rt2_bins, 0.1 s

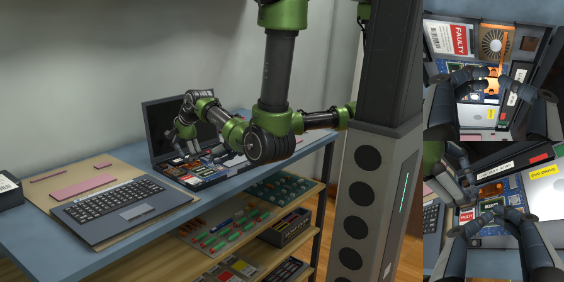R 399 65 908, 72 16 -68, -8 -95 -30, 0, tips 0 -8 144, 12 7 145, -12 7 145. L 489 112 889, 0 -2 -100, 100 -8 0, 13, tips 0 15 130, 12 -14 130, -12 -14 130. Base. Camera -412 984 1441, 62 -70 -36, -74 -67 2

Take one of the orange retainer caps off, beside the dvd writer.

0 128 128 128 128 128 128 255 128 136 123 128 122 124 128 122 124 128 128 128 128 128 128 229 128 128 128 128 128 128 128 128 128 128 128 128
